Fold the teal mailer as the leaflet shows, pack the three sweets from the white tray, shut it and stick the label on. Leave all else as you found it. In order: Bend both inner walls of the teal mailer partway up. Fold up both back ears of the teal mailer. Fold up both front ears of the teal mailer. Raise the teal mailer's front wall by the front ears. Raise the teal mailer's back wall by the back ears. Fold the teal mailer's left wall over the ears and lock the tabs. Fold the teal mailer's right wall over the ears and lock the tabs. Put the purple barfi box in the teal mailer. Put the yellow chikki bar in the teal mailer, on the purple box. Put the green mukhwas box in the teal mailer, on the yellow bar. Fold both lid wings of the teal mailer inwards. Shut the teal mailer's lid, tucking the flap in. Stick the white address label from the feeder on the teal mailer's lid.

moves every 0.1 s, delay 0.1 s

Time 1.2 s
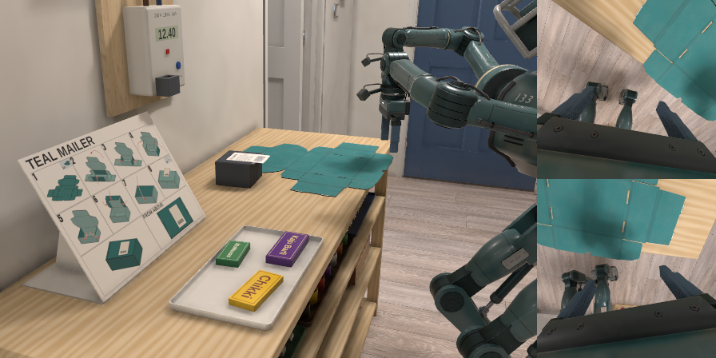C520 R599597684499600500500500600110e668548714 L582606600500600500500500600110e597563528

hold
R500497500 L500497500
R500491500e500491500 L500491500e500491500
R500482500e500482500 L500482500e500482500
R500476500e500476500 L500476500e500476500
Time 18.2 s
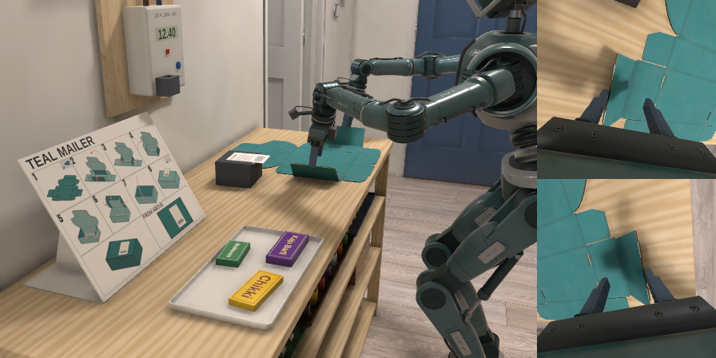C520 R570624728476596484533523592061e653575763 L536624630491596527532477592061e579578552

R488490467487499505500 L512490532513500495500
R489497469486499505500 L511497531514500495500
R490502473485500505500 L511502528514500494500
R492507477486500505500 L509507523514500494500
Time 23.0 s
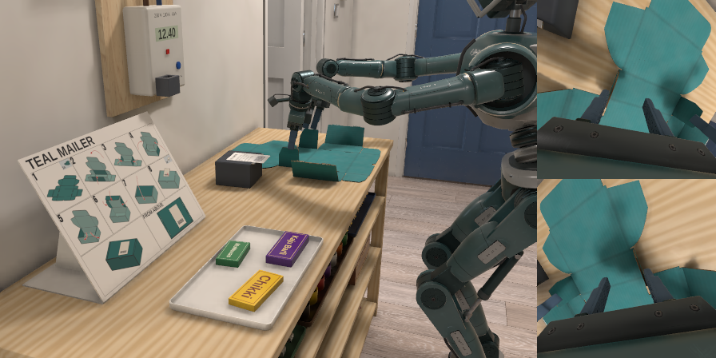C520 R535622709470594484546529584059e623575738 L520622667488594531517471594060e572577591

R491509470487494506500 L513508529513506496500
R493517476488493505500 L511517523513507496500
R496523482490493504500 L508522517511507497500
R498523489494492503500 L505524509506507498500
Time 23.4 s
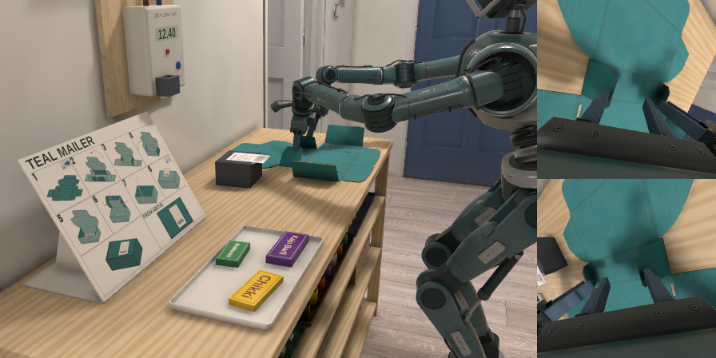C520 R532628699467588466535545582060e623581735 L524627677495588548524455586060e574584593

R500523495498493501500 L504522503503507499500e503508504
R501518501499496500500 L501519499501505500500
R502512502500498500500 L499512497499502501500
R501500504504500499500 L499500497496500502500
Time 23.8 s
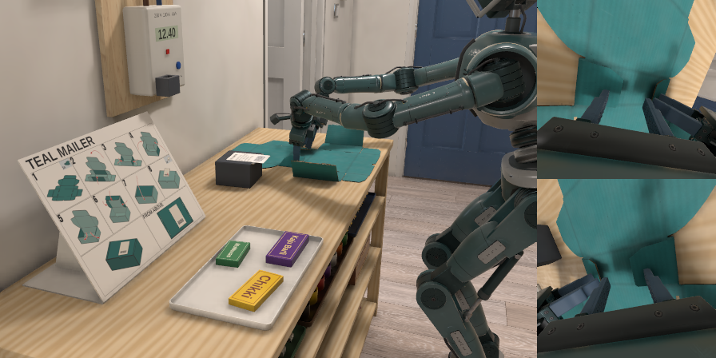C520 R532635698468587462529547583059e623585733 L525635677499587550530453583060e575586594

R501491504508500498500 L499490497493500503500
R502483506512500496500 L497484493489500504500
R504483511514500495500 L496483489486500505500
R506485518515500494500 L493486483484500506500
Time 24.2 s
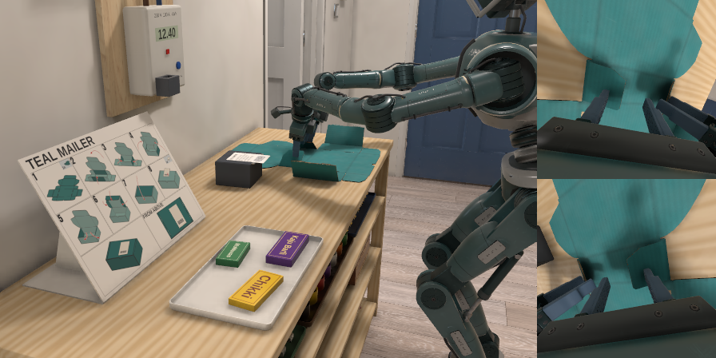C520 R533630701473593476531533589060e621579733 L524629674494593536532467589060e573581595

R509491522515500494500 L493490478484500506500
R517496518512500495500 L502496476488500504500
R526500511508500496500e511495519 L512500475492500502500
R534501506506500496500e517498524 L522502473493500500500
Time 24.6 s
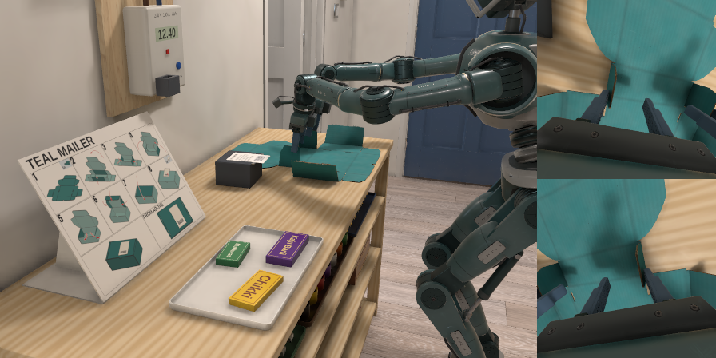C520 R540627708479598492533514593060e622575737 L525627664488597519533486593060e572577592

R540502503505500496500e520500526 L529502472494500500500e499500467
R546503499e523502527 L536503472496500499500
R550504495501500497500 L541503472497501498500
R552503493499499497500 L544503473498501497500
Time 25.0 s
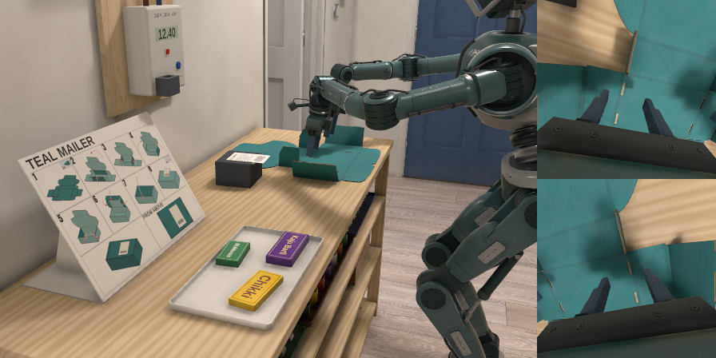C520 R558628708483599497533508594060e632576748 L539628653489599512533492594060e572578577

R551504492499500496500 L544504473499500497500
R547506496499502497500 L538505473499497497500
R543509500500505497500 L532508472499495497500
R538513507500509497500 L525513470499492498500
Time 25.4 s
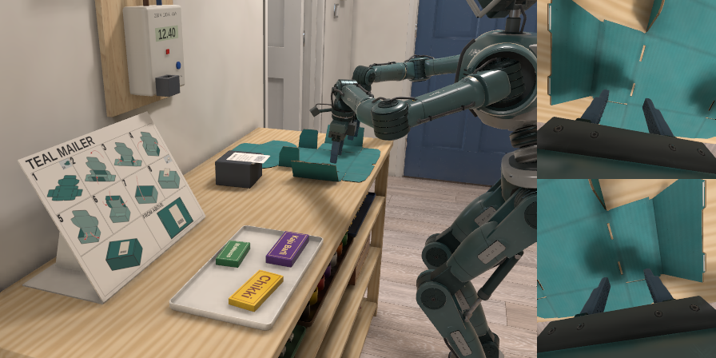C520 R578631707487599497536507593060e643578756 L555631641492599510530492595060e576581563

R532516511499511498500 L518516471499489498500
R524520510499509498500e521504510 L512520477499490498500e509504480
R516522507500506499500 L507522485499494499500
R507519503500503499500 L503519492499497499500
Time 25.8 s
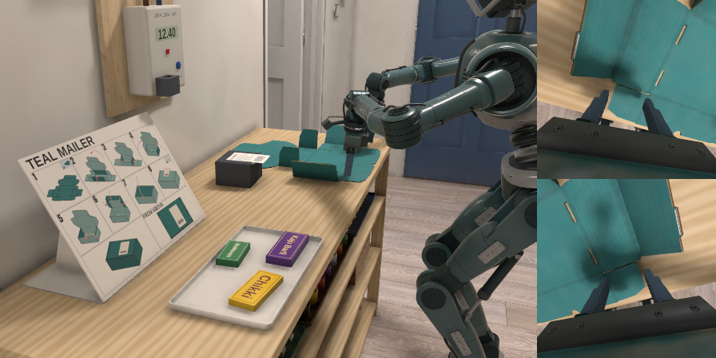C520 R588638710489599499548507587060e651580760 L561638632492599508517493598060e580583555

R502514501 L501514498
R500507501 L500507500500500500500
R500503500
hold
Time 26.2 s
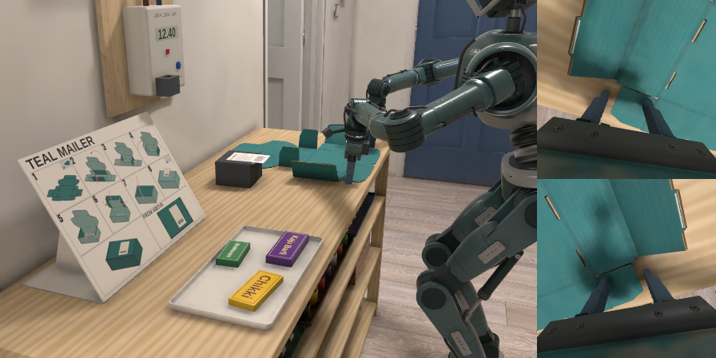C520 R589642711489599499549506587060e651581760 L561642631492599508517494598060e581584554

hold
R499502496 L501501504
R498500493 L502500508
R497500490 L503500510
R497500490 L503500509
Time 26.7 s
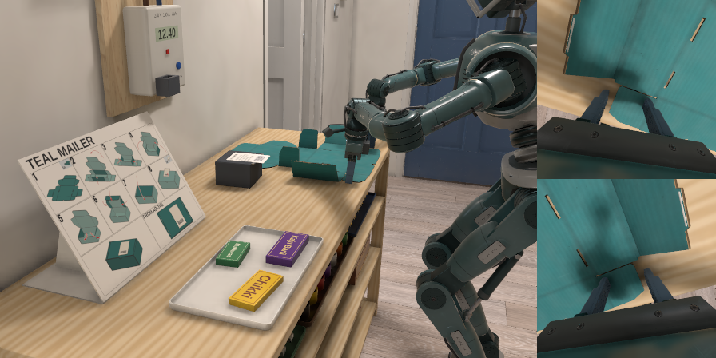C520 R589642710490599499549506587060e650582760 L562642632493599507517494598060e580585556

R497500493 L502500507
R498499494 L502499506
R498495495498500501500 L502495506503500500500
R498489495497500502500 L502488505504500499500
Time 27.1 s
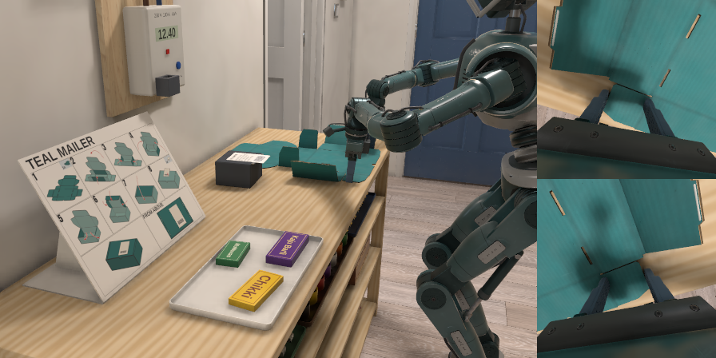C520 R588642708490600500549505587062e649582759 L562642634492600506516495599062e579585557

R497481493495500503500 L503480507506500499500
R496475489493500504500 L504476510507501499500
R495473485492500505500 L506474515509501498500
R493474480491500505500 L507474519511500497500
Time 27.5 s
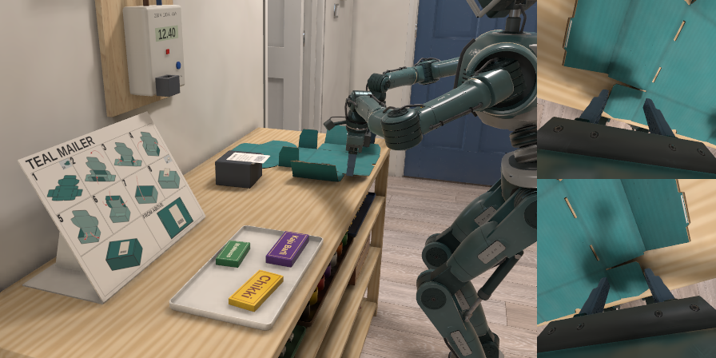C520 R587633706487599495549511586062e650579760 L563633636493599512517489598062e579582556

R491478475490500505500 L509477524511500498500
R490482471491499505500e491497496 L510482528510500498500e495498509
R489488468490499505500 L512488531510501498500
R489495467490498505500 L513494532511502497500
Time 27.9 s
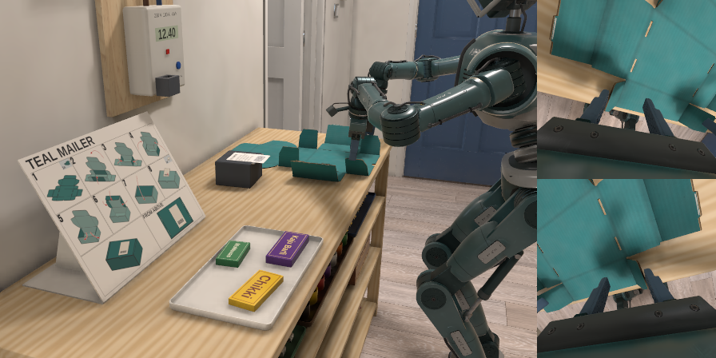C520 R584624697480597484548523585060e646578759 L566624645495597525516476596060e577581559

R489502468488496506500 L513501531513505497500
R491508470487494506500 L513507528514506496500
R493517476488493506500 L511516523513507497500
R495522481490492505500 L508522518510507497500
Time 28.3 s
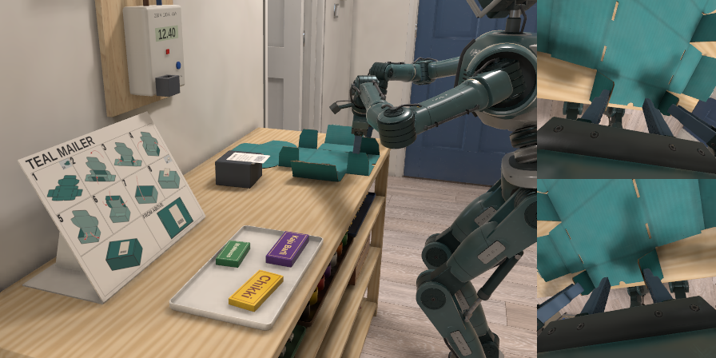C520 R580624684475591468540540582060e645584756 L571624657501591541521460589060e578587561

R498523489494492503500 L505524510506507498500
R500523496497493501500 L503523503503507499500
R501518501 L501518498
R501512503501498500500 L500511497500502501500
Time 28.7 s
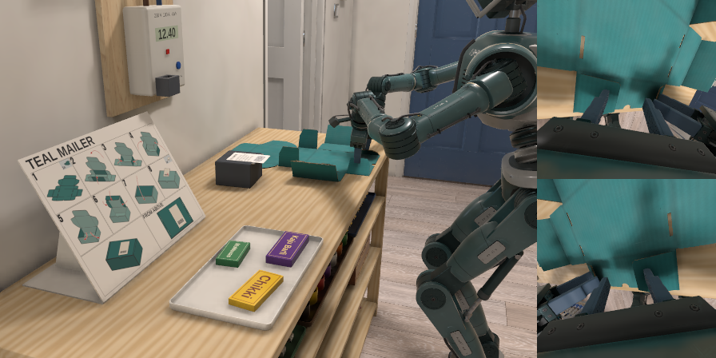C520 R580634681476588458530548583059e647589755 L573634661508588547529452583060e581592561

R501500503504500499500 L499500497496500502500
R501491503508500498500 L498491497492500503500
R502484506512500496500 L497484494488500504500
R504483511514500495500 L496483489486500505500
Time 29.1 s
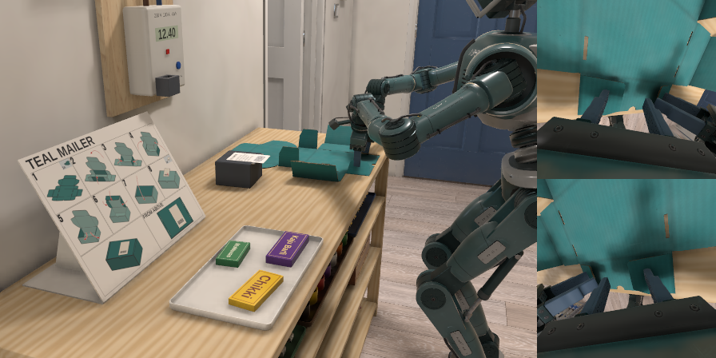C520 R580633682478591465530540586060e644586754 L572633659505591541531460586060e578589564

R506485518515500494500e486479499 L494486482485500506500e490479509
R508489522515500494500 L492490479485500506500
R507489523514500494500 L492492480487500504500
R506485521512500495500 L494492485490500503500
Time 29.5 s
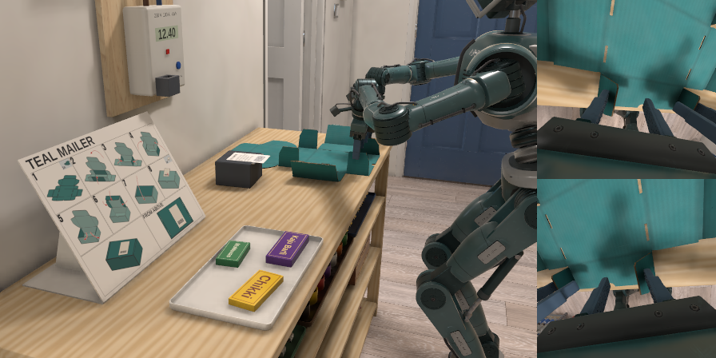C520 R583627690486598486533518593060e639578754 L570627652498598520533481593060e575581567

R503480519509500494500 L494488487492500502500
R501478516507500494500 L493484489493500500500
R500484510 L492482491494500499500
L494485493495501499500
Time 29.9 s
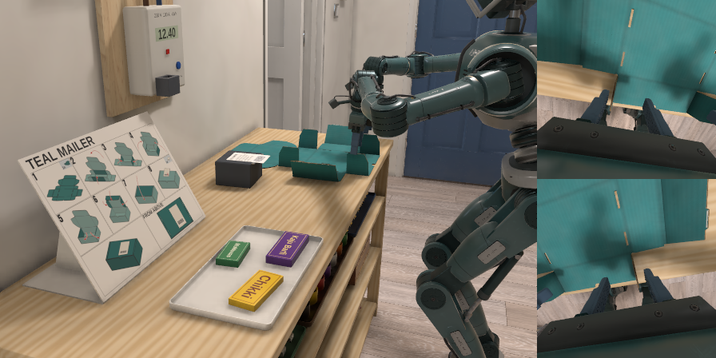C520 R584619697493600498534504594060e637572754 L567622646496599509533492594060e573577568

L496490495497501500500
hold
hold
hold
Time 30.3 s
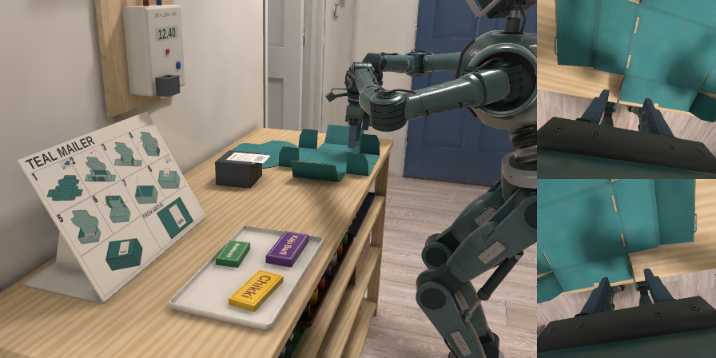C520 R584618697494600498534504594060e637572754 L566618645497600506534496594060e573575568

R498502502500500499460 L499499500499499500460
R497504503500500498460 L497498499498500499460
R497505504501500498460 L497497499498500499460
R497505504501500498460 L497497499499500499500
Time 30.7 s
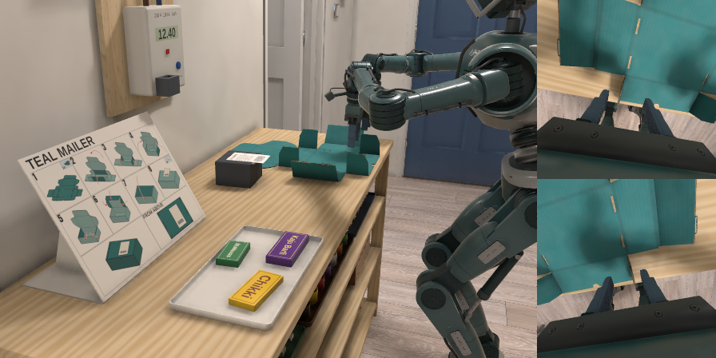C520 R583620698496600498534503594038e637573753 L565617644498600504534497594060e573575569

R496504504501500498462 L497497499499500499500
R496504504500500498500 L497497499499500499500
R497504504500500498500 L497497499499500499460
R497505504501500498500 L497497499498500499460
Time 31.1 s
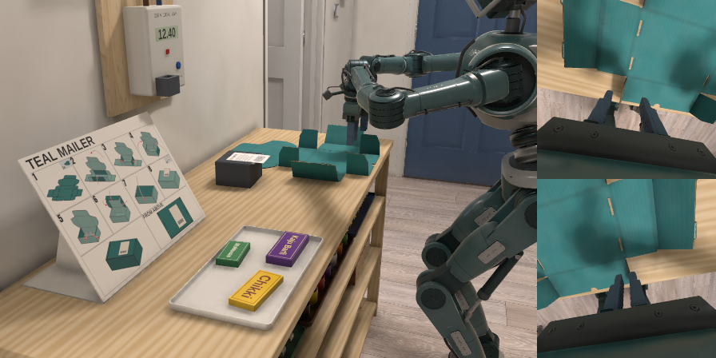C520 R582621700498600499534502594002e636573753 L564616644499600503534498594039e572574570

R498508502 L496497499498500499462
R499512500 L497498499
R499513499
R499511499 L499499500
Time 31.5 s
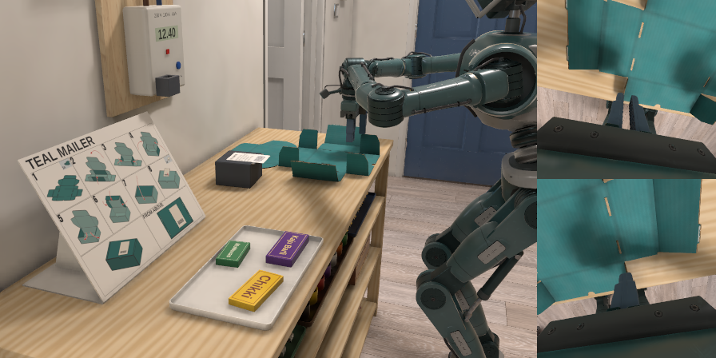C520 R581625700499600500534500594000e636575752 L563615643500600501534499594003e572573570

R496510500499500498500 L499500500
R493510502498500497500
R489511505498500496500
R486511506499500495500
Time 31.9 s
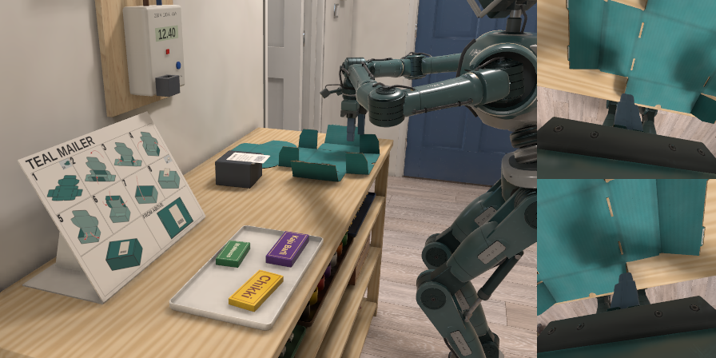C520 R579624701503600498533501594000e634575750 L563615643500600501534499594000e572573570

R484513507499500494500
R484515507498500495500
R485517507498500495500
R487519506498500495500
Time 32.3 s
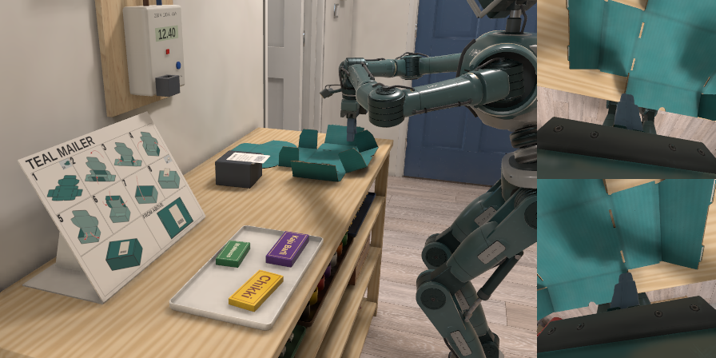C520 R572625703511599495534501594000e629575746 L563615643500600501534499594000e572573570

R493517503499500496500
hold
hold
hold
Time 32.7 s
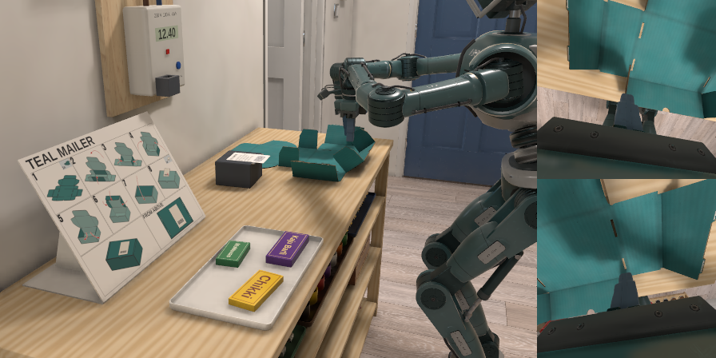C520 R569626704514599494534501594000e627575744 L562615643500600501534499594000e572573570

L500507501
L501514501
L501516500
L500513500
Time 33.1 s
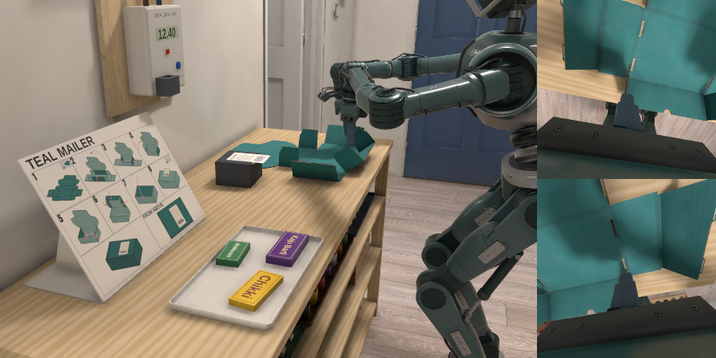C520 R569626704514599494534501594000e627575744 L563619644500600501534499594000e573575570

L499511500
R503513500 L497510501
R499512501500500498500 L493510503499500499500
R494511502499500497500 L488510504
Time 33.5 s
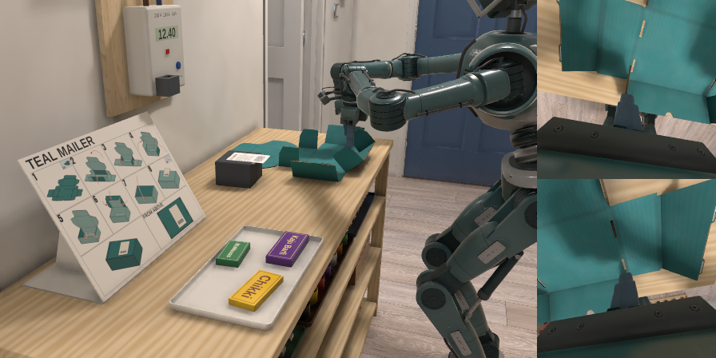C520 R569627705514599494534501594000e627575743 L562620644499600501534499594000e573576571

R488506505498500496500 L485511505
R483498508499500497500e487492487 L483512506
R480488508501500502500 L483513507
R480483506503500508500 L483513507
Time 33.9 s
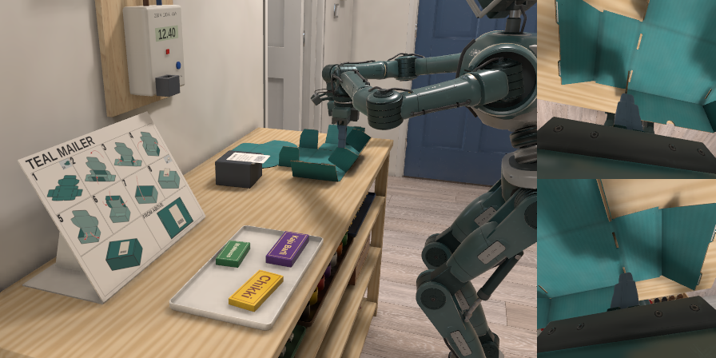C520 R563626707516598494534500594000e623572739 L555621647499600501534499594000e572575574

R479482507504500512500 L483513507
R475483508504500513500 L483514507
R472490510503500509500 L485515506
R471497511502500504500 L487514505
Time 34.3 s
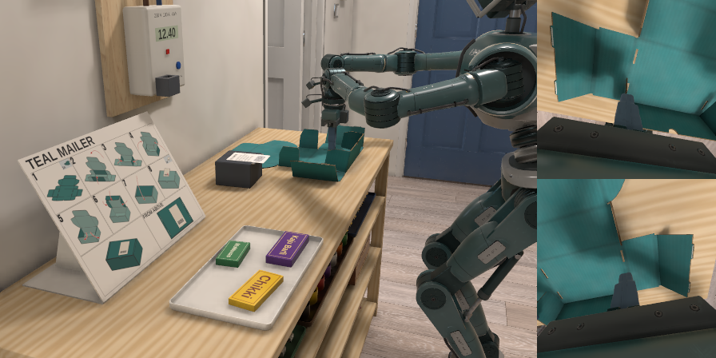C520 R555620710502600498533501594000e623569739 L548624649500600501534499594000e572576578

R473501511
R477502509 L500506499
R486502506 L507501497
L513498494
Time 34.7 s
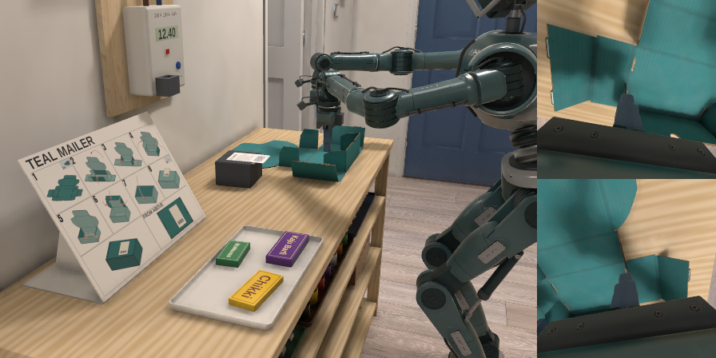C520 R544620714500600499534500594000e617567730 L547625650500600501534499594000e572576580

R499501500500500501500 L517495493e500496489
L519496493
R500501500 L520498492
L520498491
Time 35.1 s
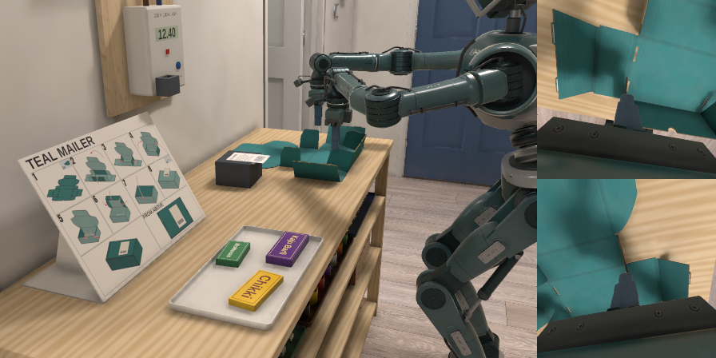C520 R544620714500600499533501594000e617568731 L553622648499600501534499594000e572575576

L519499491
L518498492
L513493494
L506488498
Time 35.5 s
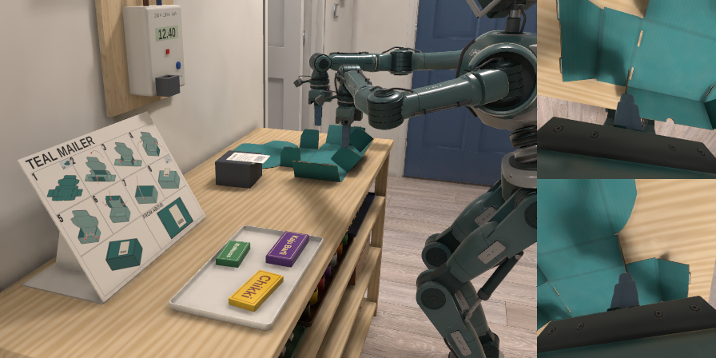C520 R544620714500600499533501594000e617568731 L560620644500600500534500594000e572575571

L493486503500500500500
L481490508501500502500
L467493513501500503500
L459495515501500504500
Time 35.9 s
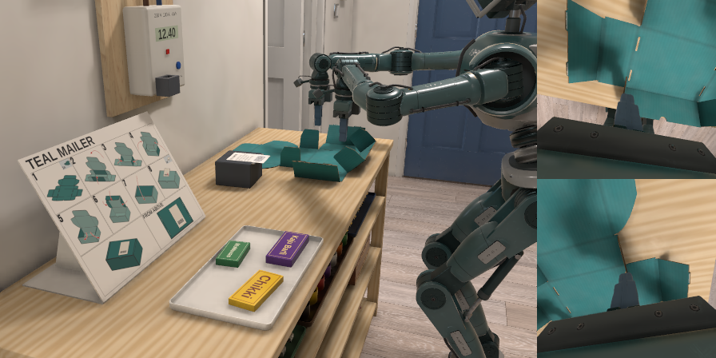C520 R544620714500600499534501594000e617568731 L556615646498600501534499594000e572573573

L455497517501500504500
L454500517502500505500
L454501517502500505500e498492526
L455501516502500505500e499491527
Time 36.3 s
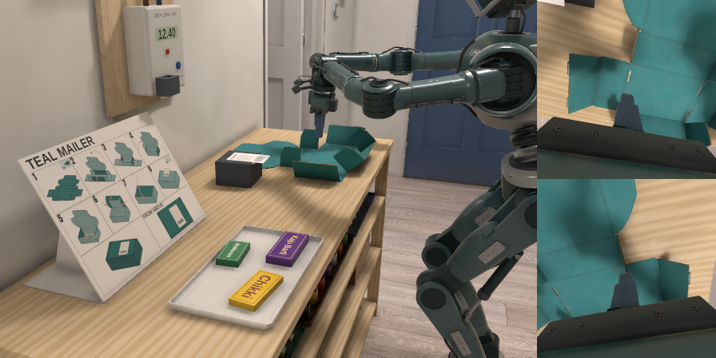C520 R544620714500600499534501594000e617568731 L537615653493600503534499594000e570571583

L462500514501500505500
L471501510501500504500
L483501506
hold
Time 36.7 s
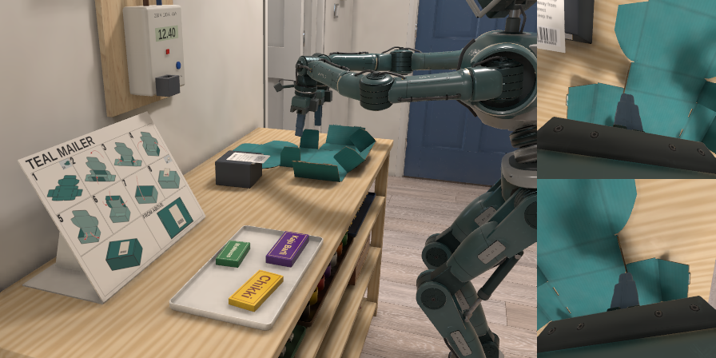C520 R544620714500600499534501594000e617568731 L522615658488599505533500594000e570568594

hold
hold
R501503499 L501500498
R502507498 L503500497
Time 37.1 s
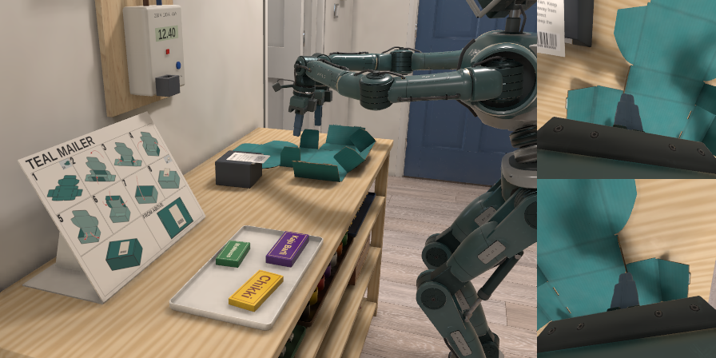C520 R544620714500600499533501594000e617568731 L522615658487599505533500594000e570568594

R502511498
R501513498
R500513498
R500511498
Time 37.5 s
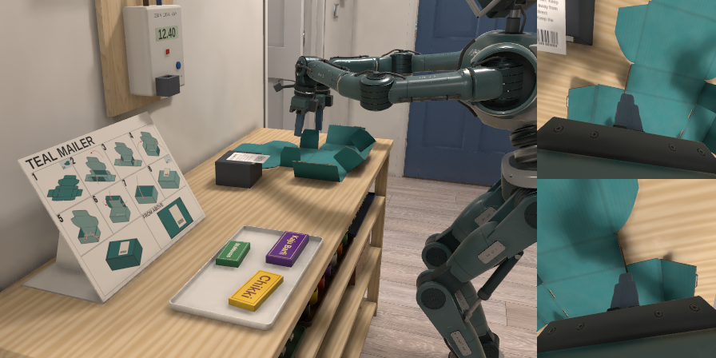C520 R544625713499600499534501594000e617570731 L523615657487599505533500594000e570568593

R502511498501500503500
R506511498502500506500e511504518
R512512497504500509500
R516512495504500510500
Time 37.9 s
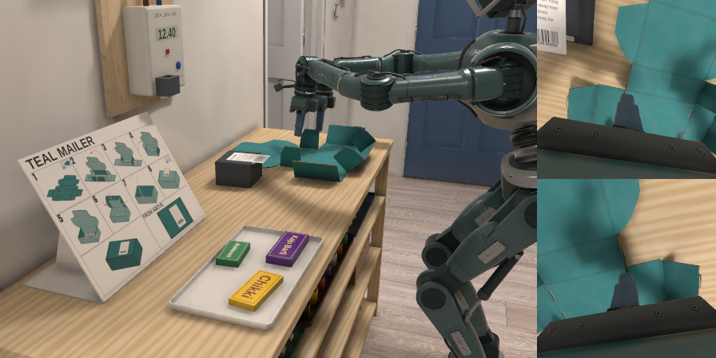C520 R545625713492600502534501594000e620570734 L523615657487599505533500594000e570568593

R518514494504500512500
R518516494504500512500
R518518494504500512500
R517519494504500511500
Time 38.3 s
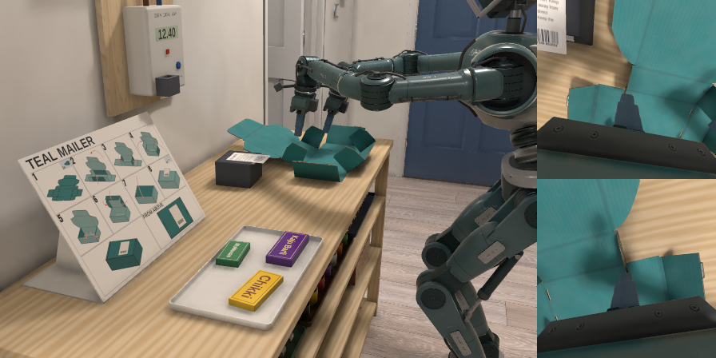C520 R552626710468594511534501594000e630573747 L523614657487599505533500594000e570568593

R512517496
R505514499500500500500
hold
hold
